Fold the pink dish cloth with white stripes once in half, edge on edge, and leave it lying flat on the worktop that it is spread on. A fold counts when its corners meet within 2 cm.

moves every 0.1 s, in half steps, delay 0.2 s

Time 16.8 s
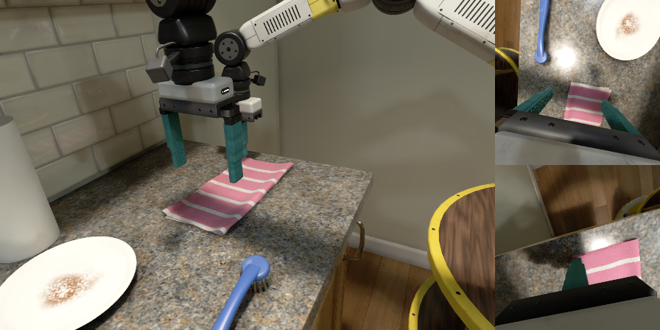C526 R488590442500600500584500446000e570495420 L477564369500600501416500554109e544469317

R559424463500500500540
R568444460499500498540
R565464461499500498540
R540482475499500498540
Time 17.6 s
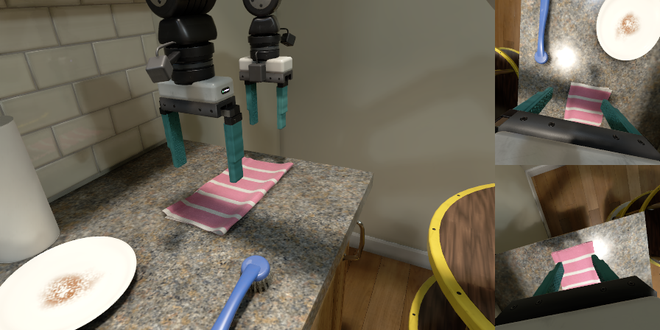C526 R505567431499600500584501446075e589473413 L477564369500600501416500554109e544469317

hold
hold
hold
hold
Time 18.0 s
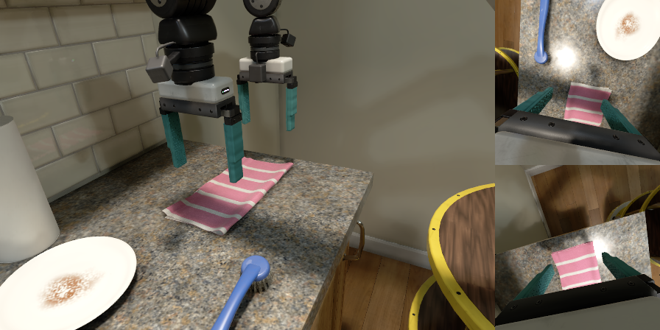C526 R505567431499600500584500446110e589473413 L477564369500600501416500554109e544469317

hold
hold
hold
hold
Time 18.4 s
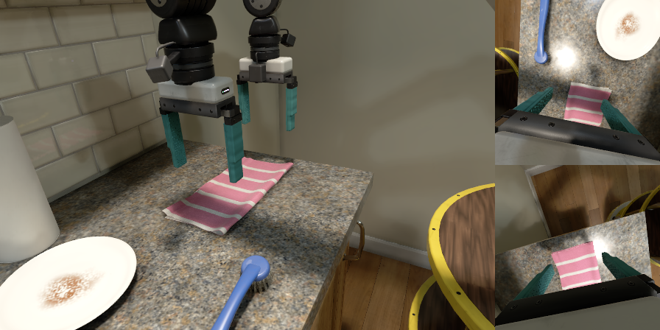C526 R505567431499600500584500446110e589473413 L477564369500600501416500554109e544469317

hold
hold
hold
hold
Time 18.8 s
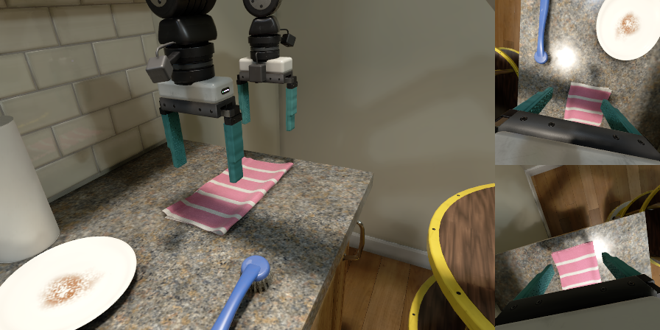C526 R505567431499600500584500446110e589473413 L477564369500600501416500554109e544469317

done
